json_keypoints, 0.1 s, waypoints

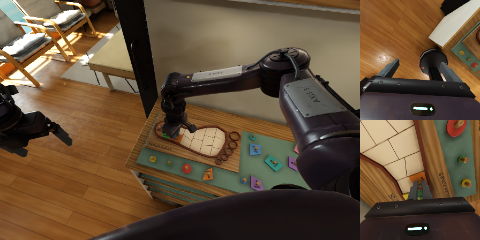R 484 -107 44, 0 0 -100, -61 79 0, 10. L 435 289 255, 0 0 -100, 0 -100 0, 110. Base. Camera 126 -20 679, 56 -17 -81, -29 -96 0
{"right": {"points": [483.6, -107.1, 163.9, 492.7, -119.1, 43.9, 474.3, -94.9, 43.9]}, "left": {"points": [435.4, 288.7, 375.1, 435.2, 223.7, 255.1, 435.2, 353.7, 255.1]}, "base": [0.0, 0.0, 0.000]}

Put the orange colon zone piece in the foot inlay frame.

{"right": {"points": [483.5, -107.1, 162.5, 489.5, -115.0, 42.5, 477.4, -99.1, 42.5]}, "left": {"points": [435.4, 289.0, 375.0, 435.3, 224.1, 254.9, 435.4, 354.1, 255.0]}, "base": [0.2, 0.0, 0.000]}
